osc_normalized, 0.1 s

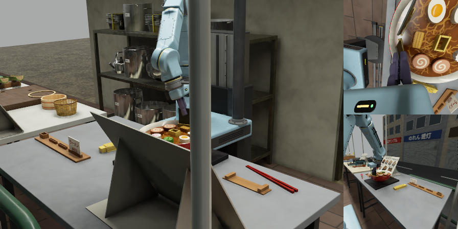R 400 311 149, -13 32 -94, 93 38 0, 1. Base. Camera 1311 1265 540, -64 -71 -29, -74 67 -3

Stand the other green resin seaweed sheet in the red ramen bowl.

[0.002, -0.002, 0.003, 0.000, 0.000, 0.000, -0.20, 0.000, 0.000, 0.000]
